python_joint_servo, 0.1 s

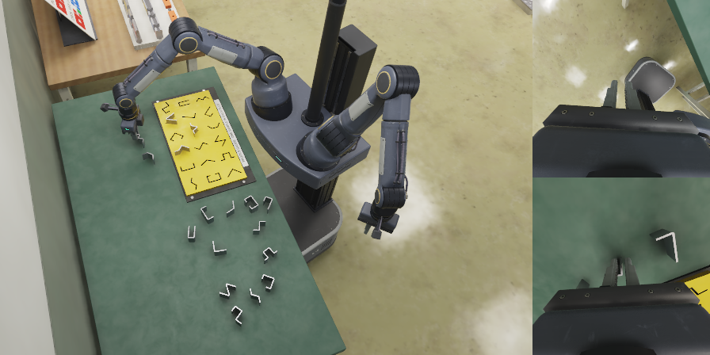R joints 5 52 -22 74 -2 50 22, 554 -362 25, 0 0 -100, -62 -78 0, 12. L joints 9 -7 -57 120 -19 47 -27, 151 499 146, 0 0 -100, 48 -88 0, 13. Torso joints 578. Base. Camera 871 778 1457, -36 -41 -84, -80 60 6
right.servo_j([0.086, 0.911, -0.388, 1.294, -0.040, 0.865, 0.385])
right.gripper.move(0.012)
left.servo_j([0.149, -0.124, -0.997, 2.090, -0.328, 0.818, -0.467])
left.gripper.move(0.013)
torso.move(0.578)
base.move(0.000, 0.000, 0.000)

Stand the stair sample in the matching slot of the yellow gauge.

right.servo_j([0.088, 0.906, -0.387, 1.301, -0.040, 0.855, 0.381])
right.gripper.move(0.001)
